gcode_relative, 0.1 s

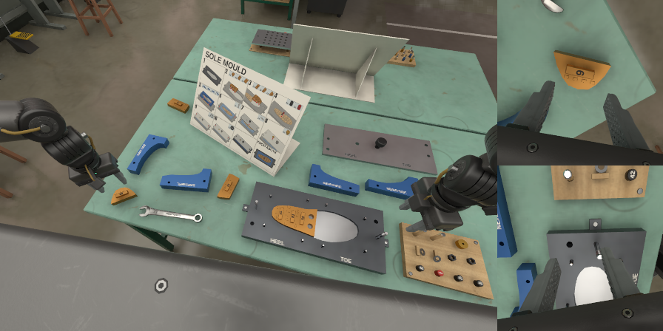R 370 -373 947, 0 0 -100, -100 -10 0, 48. L 369 490 875, 0 0 -100, -57 82 0, 58. Base. Head 9 59. Camera 118 10 1517, 52 8 -85, 15 -99 0

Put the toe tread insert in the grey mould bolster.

T2 G91 G1 X-2.1 Y-2.7 Z-6.1
